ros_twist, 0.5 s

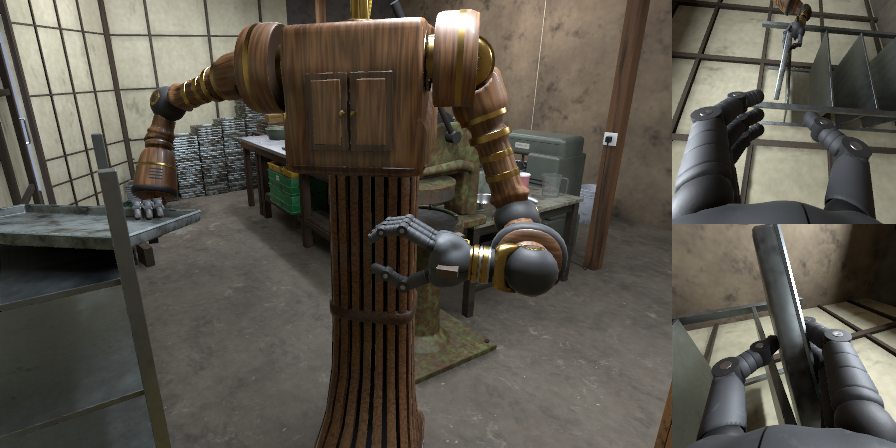R 313 -424 1128, 73 60 32, -25 -20 95, 0, tips 0 -13 142, 23 5 144, 0 4 144, -23 8 144. L 419 120 1138, -7 -100 2, 0 -2 -100, 46, tips 0 32 145, 23 -31 147, 0 -31 146, -23 -31 146. Camera 1093 246 1426, -91 -27 -33, -28 96 -3

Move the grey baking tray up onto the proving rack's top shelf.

right_twist: {linear: {x: 0.093, y: 0.029, z: 0.000}, angular: {x: -0.01, y: 0.03, z: -0.48}}
right_gripper: {position: 0.000}
right_thumb: {thumb_x: 0.000, thumb_y: 0.000, thumb_z: 0.000}
right_index: {index_x: 0.000, index_y: -0.002, index_z: -0.002}
right_middle: {middle_x: 0.000, middle_y: -0.003, middle_z: -0.002}
right_ring: {ring_x: 0.000, ring_y: 0.000, ring_z: 0.000}
left_twist: {linear: {x: 0.000, y: 0.000, z: 0.000}, angular: {x: 0.00, y: 0.00, z: 0.00}}
left_gripper: {position: 0.046}
left_thumb: {thumb_x: 0.000, thumb_y: 0.000, thumb_z: 0.000}
left_index: {index_x: 0.000, index_y: 0.000, index_z: 0.000}
left_middle: {middle_x: 0.000, middle_y: 0.000, middle_z: 0.000}
left_ring: {ring_x: 0.000, ring_y: 0.000, ring_z: 0.000}
